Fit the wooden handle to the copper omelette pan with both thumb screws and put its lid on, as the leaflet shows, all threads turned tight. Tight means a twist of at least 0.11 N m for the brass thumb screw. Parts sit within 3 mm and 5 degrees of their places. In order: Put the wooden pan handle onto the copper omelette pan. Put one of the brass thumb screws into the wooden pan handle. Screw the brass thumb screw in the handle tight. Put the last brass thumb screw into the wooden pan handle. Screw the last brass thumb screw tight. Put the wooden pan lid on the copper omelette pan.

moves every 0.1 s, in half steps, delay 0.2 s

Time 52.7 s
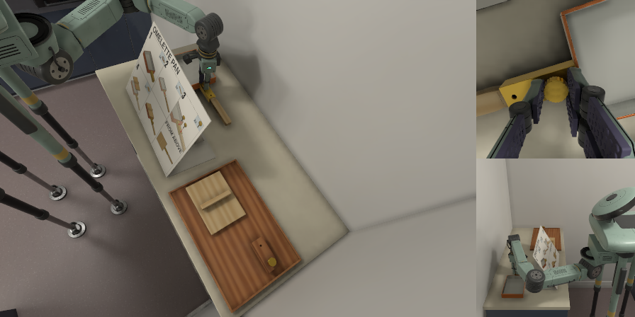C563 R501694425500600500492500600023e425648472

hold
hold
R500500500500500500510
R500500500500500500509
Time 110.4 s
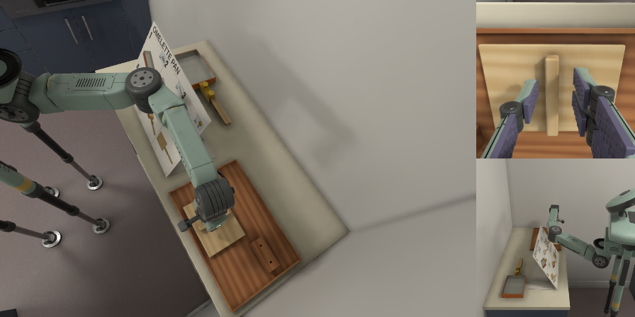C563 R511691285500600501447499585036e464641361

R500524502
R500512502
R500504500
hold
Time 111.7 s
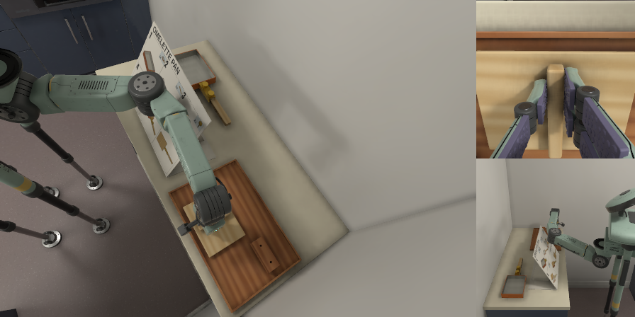C563 R511697285500600500447500585016e465644362

hold
R500482500
R500460502
R505436509
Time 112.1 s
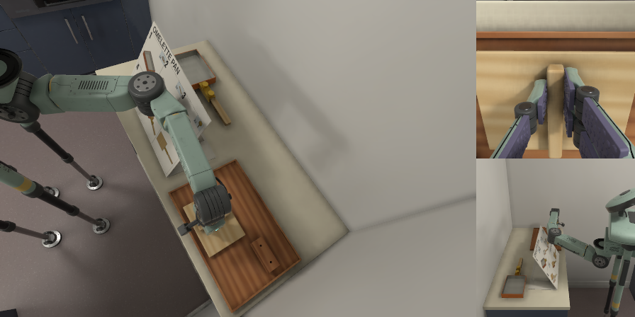C563 R511697285500600500447500585016e465643362

R514426519
R534438543500492500500
R552456567500482500500
R564470587500466500500
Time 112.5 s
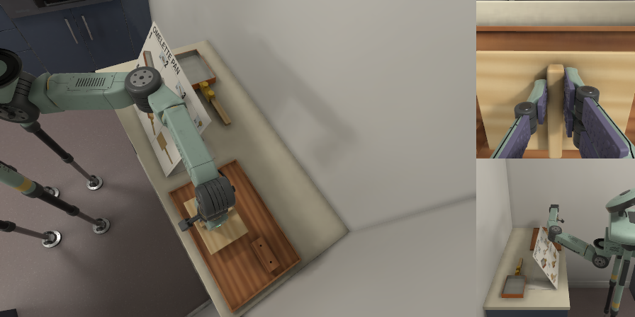C563 R513684287500600500446500584016e463637362

R566474589500454500500
R568476591502446500500
R564478589502446498500
R563478592502444498500
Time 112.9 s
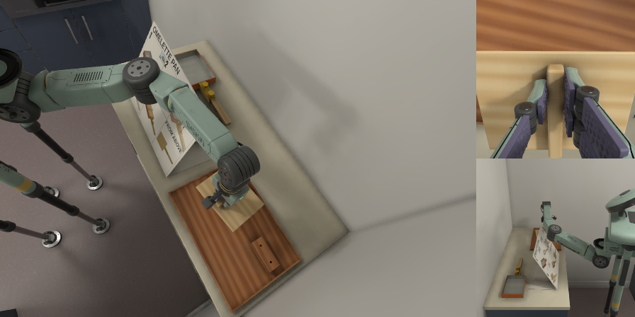C563 R526678305499600499426500568016e463635367

R555476592500444498500
R549476599500444498500
R538476604502444498500
R526476605502446500500
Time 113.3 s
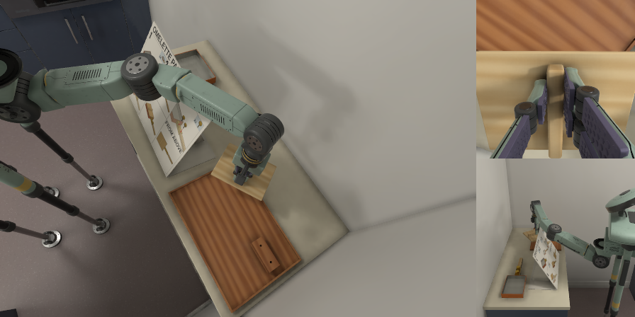C563 R538673324499600500405500533016e462633368

R516476608500446500500
R503476611500446500500
R495476612502444500500
R488478607502446500500
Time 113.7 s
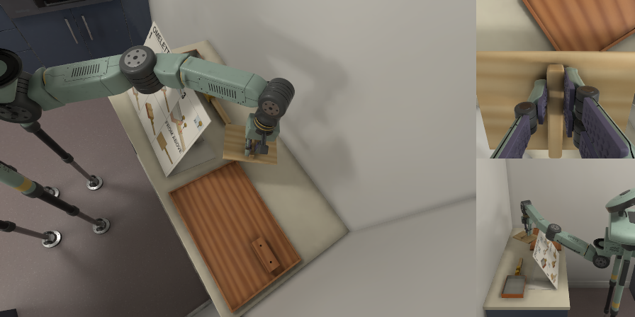C563 R543668346500600499400500494016e460631376

R480480607502446500500
R472480608500446500500
R466478607500444500500
R462480603500446500500
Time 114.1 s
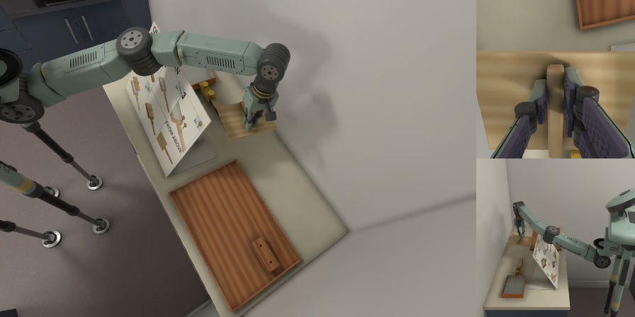C563 R540664369500600500411500455016e454628391

R458482602500446500500
R454482602500446502500
R454482602500446502500
R454484602500444502500
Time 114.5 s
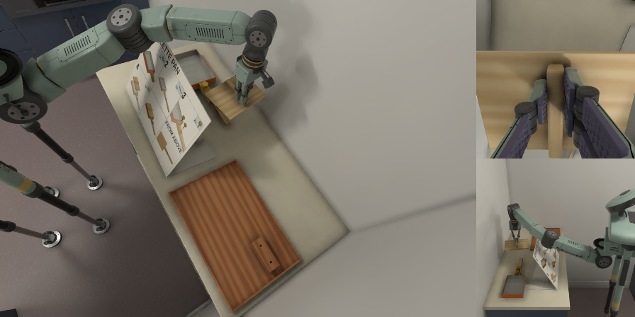C563 R530660393500600500439500421016e445625407

R452488602500444500500
R450490602502444500500
R450492600502446502500
R448498601500444502500
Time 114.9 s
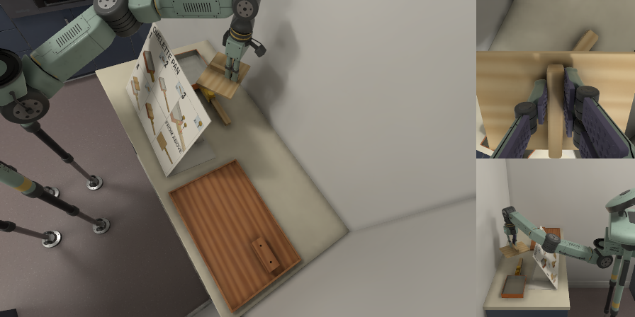C563 R522657412501600500470500405016e434623418

R448506600500446500500
R446516597500446500500
R445526589500446502500
R442546581500444502500
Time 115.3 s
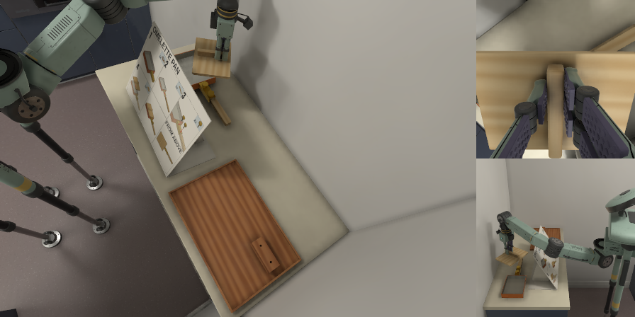C563 R511658433500600500509500400016e423623427

R443564567500448500500
R447576551500460500500
R452576540500474502500
R463570529
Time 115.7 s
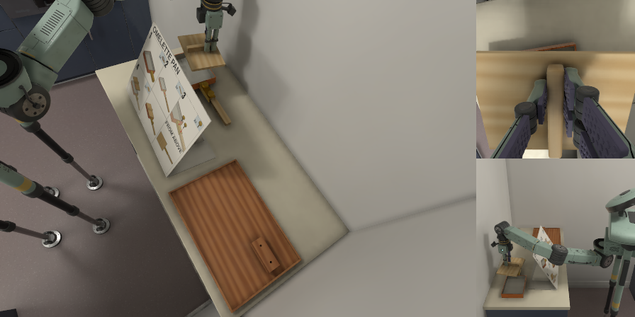C563 R498671449500600500548500412016e410627436

R476558518
R489544509500500500500
R496528504
R500512500
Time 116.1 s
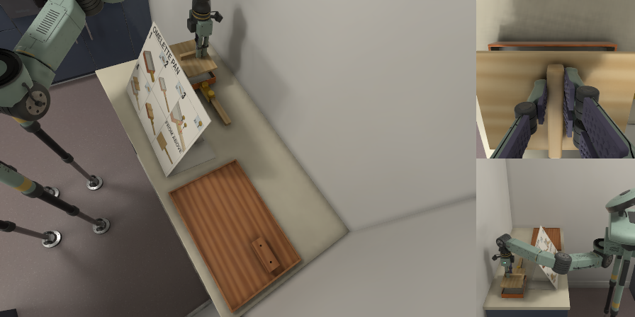C563 R492682454500600500552500415016e404633440

hold
hold
hold
R500500500
R500506500
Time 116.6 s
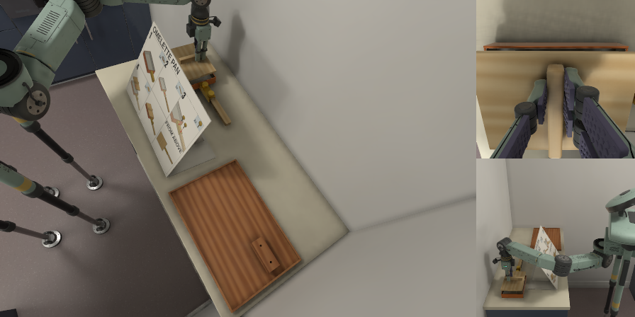C563 R492685454500600500553500415016e403633441

R500510500
R500512500
R500510500498500500500
R498510500
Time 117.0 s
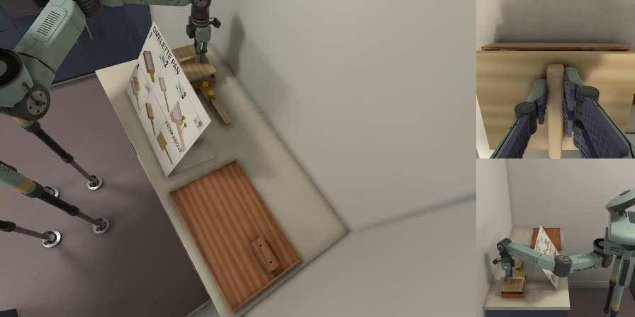C563 R492687454500600500553500415016e403634441

R500510500
R500512500
R500512500
R500510500
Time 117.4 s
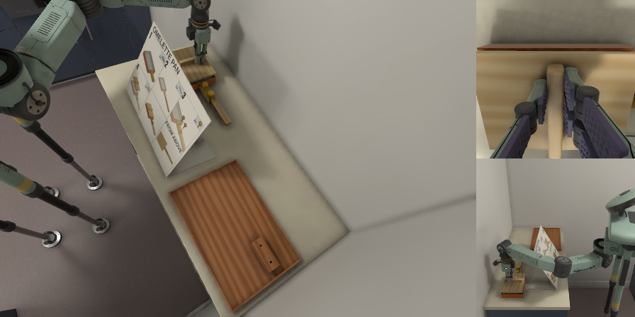C563 R492689454500600499553499415016e403636441

R500508500
R500508500
R500506500
R500506500
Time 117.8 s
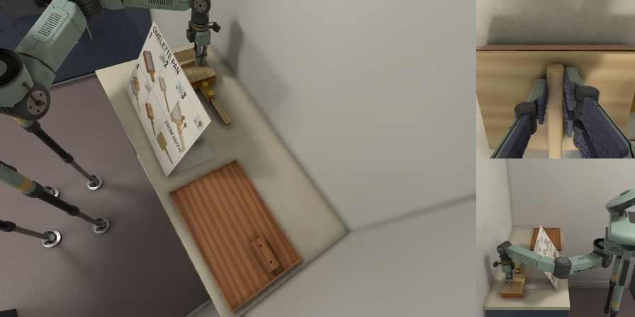C563 R492692454500600499553499415016e403637442

R500504500
hold
hold
R500502500500500500520
hold
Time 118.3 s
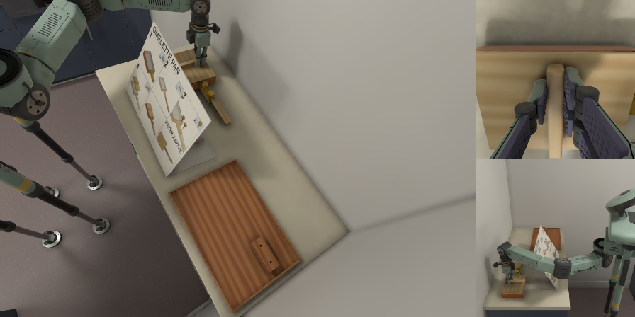C563 R492692454500600499553499415016e403637442

hold
hold
hold
hold
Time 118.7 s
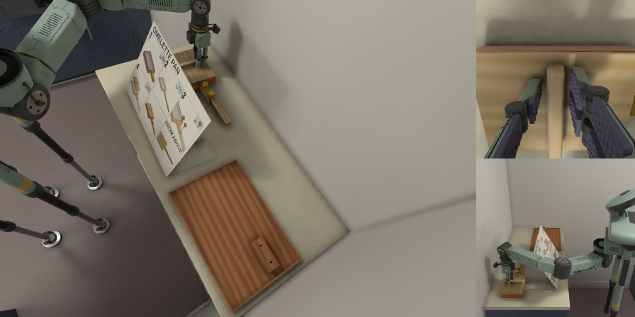C563 R492693454500600499553499415036e403637442

R500492500
R500478500
R500458500
R500440500
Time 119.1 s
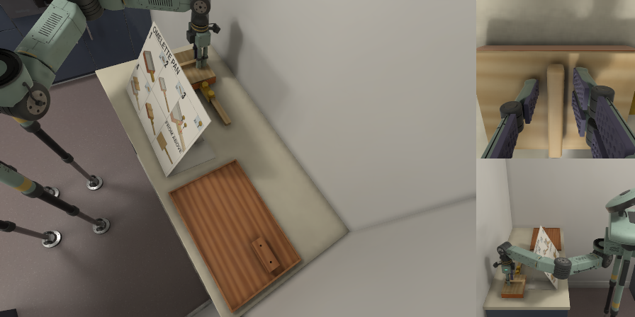C563 R492691454500600499553499415036e403636442

R500426500500500500534
R500422500
R500426500
R498438500
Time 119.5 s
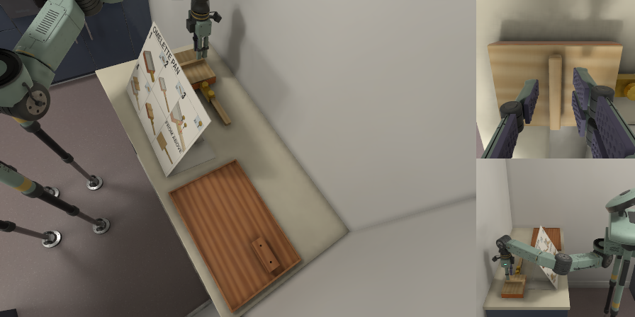C563 R492675454500600499553499415043e404630439

R500452500
R500468500
R500482500
hold
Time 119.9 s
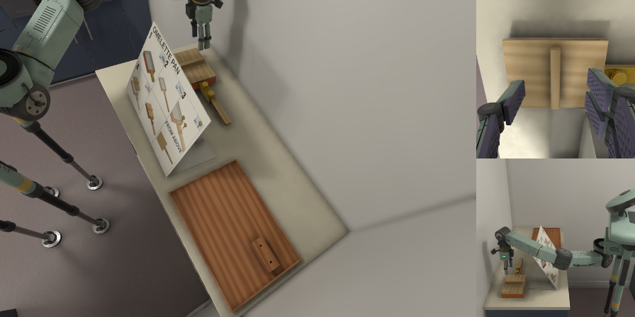C563 R492666454500600499553499415070e406625437

hold
hold
hold
R500500500
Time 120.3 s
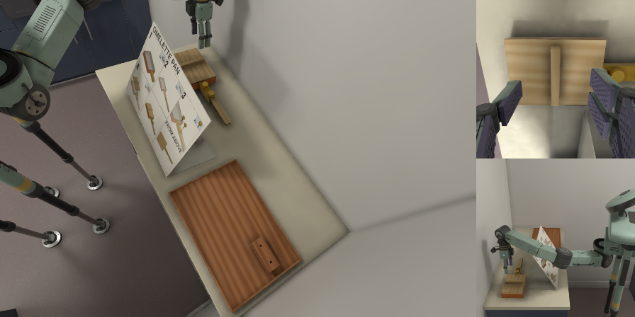C563 R492665454500600499553499415070e406625437

hold
hold
hold
hold
